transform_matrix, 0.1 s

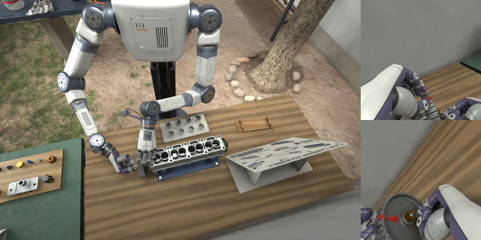R 560 -90 78, -2 99 -13, 87 -5 -49, 0, tips 21 44 80, 17 48 125, 6 44 75, -10 40 66, -23 38 59. L 553 -63 174, 45 -28 -85, -89 -21 -40, 13, tips 15 -33 124, 21 -61 126, 4 -61 125, -12 -62 122, -28 -64 109. Base. Camera 795 109 950, -49 1 -87, 0 100 1
right matrix: 0.488 0.873 -0.016 0.560 0.117 -0.047 0.992 -0.090 0.865 -0.486 -0.125 0.078; gripper: 0.000; thumb: 0.021 0.044 0.080; index: 0.017 0.048 0.125; middle: 0.006 0.044 0.075; ring: -0.010 0.040 0.066; little: -0.023 0.038 0.059
left matrix: 0.063 -0.892 0.448 0.553 -0.936 -0.208 -0.282 -0.063 0.345 -0.401 -0.849 0.174; gripper: 0.013; thumb: 0.015 -0.033 0.124; index: 0.021 -0.061 0.126; middle: 0.004 -0.061 0.125; ring: -0.012 -0.062 0.122; little: -0.028 -0.064 0.109
base: 0.000 0.000 0.000

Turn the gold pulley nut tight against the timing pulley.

right matrix: 0.489 0.872 -0.016 0.552 0.116 -0.047 0.992 -0.093 0.865 -0.487 -0.125 0.083; index: 0.017 0.049 0.125; middle: 0.006 0.043 0.075
left matrix: 0.068 -0.893 0.444 0.556 -0.939 -0.208 -0.275 -0.062 0.338 -0.398 -0.853 0.165; gripper: 0.022; thumb: 0.010 -0.024 0.125; ring: -0.012 -0.061 0.121
